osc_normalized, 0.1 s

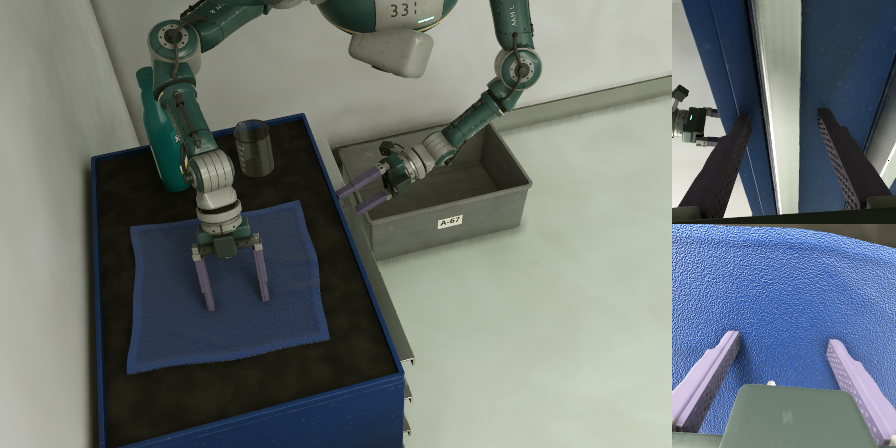R 424 -398 977, 36 -3 -93, -8 -100 0, 80. L 208 -153 915, 26 -95 -18, -5 17 -98, 60. Camera 1149 -370 1891, -67 14 -73, 26 96 -5

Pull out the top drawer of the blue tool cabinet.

[0.000, 0.000, 0.000, 0.000, 0.000, 0.000, -1.00, 0.000, 0.000, 0.000, 0.000, 0.000, 0.000, 0.50]
